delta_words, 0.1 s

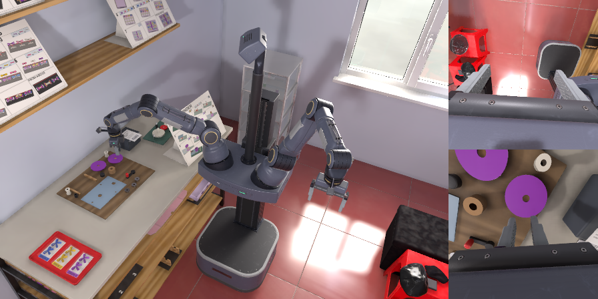R -556 1360 1584, 0 100 0, -2 0 100, 24. L 435 1033 938, 0 100 0, -89 0 45, 110. Base. Camera 1441, 3 64 77, 100 -4 0

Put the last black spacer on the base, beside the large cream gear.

R right 1 up 1 away 2 tipaway 0 L right 2 up 1 away 3 tipaway 0 B515500500
